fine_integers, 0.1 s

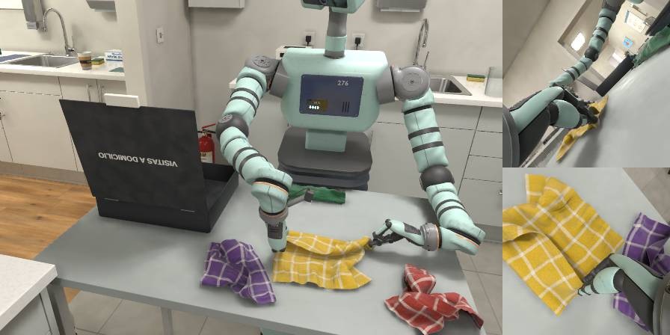R 530 -80 28, -76 7 -64, 64 0 -76, 0, tips 8 36 105, 14 42 105, 5 39 53. L 486 137 21, 2 -71 -70, -2 70 -71, 0, tips 9 -43 103, 19 -35 103, 5 -38 54. Base. Camera 1310 -8 598, -89 -18 -43, -20 98 1
52983,-8045,2805,-17159,-16502,7214,0,841,3624,10508,1440,4243,10534,500,3859,5299,48606,13684,2111,-490,28884,-12017,0,866,-4293,10267,1862,-3486,10286,524,-3844,5403,0,0,0

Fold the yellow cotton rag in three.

52996,-8062,2799,-17153,-16502,7217,0,1436,5259,10002,1646,2845,9953,506,3800,5322,48526,13685,2341,-488,28882,-12017,0,1366,-4593,10167,1662,-3186,10086,535,-3696,5368,10,0,0
